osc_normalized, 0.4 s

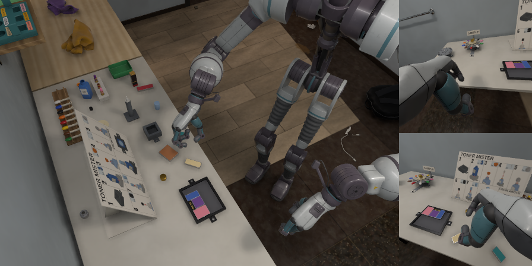R 598 -213 132, 19 41 -89, 92 -40 2, 17, tips 24 31 133, 26 83 135, 9 54 92. L 628 239 126, 4 -33 -94, -100 -4 -2, 26, tips 24 -26 133, 25 -90 135, 9 -54 93. Base. Camera 1131 241 1166, -47 -36 -81, -62 78 1

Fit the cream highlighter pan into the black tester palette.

[0.003, -0.070, -0.142, 0.080, -0.035, 0.406, 0.71, 0.000, 0.000, 0.003, 0.001, -0.008, 0.003, 0.000, 0.000, 0.000, 0.000, 0.000, 0.000, 0.000, 0.000, 0.000, 0.56, 0.000, 0.000, 0.000, 0.000, 0.000, 0.000, 0.000, 0.000, 0.000, 0.000, 0.000, 0.000]
